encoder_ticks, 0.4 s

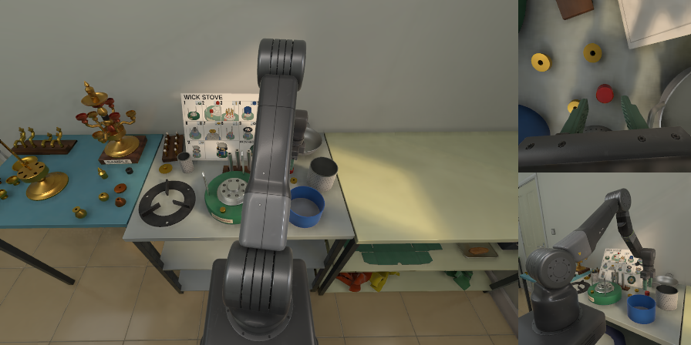R joints 8 64 72 0 45 -85, 629 -140 836, 0 0 -100, 97 -22 0, 50. Torso joints 535. Base. Head 0 48. Camera -88 -1 1575, 67 0 -75, 0 -100 0
2134,2770,2864,2050,2556,1084,50,535,0,0,2048,2049,2595

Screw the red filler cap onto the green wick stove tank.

2133,2783,2861,2050,2546,1084,50,535,0,0,2048,2049,2595
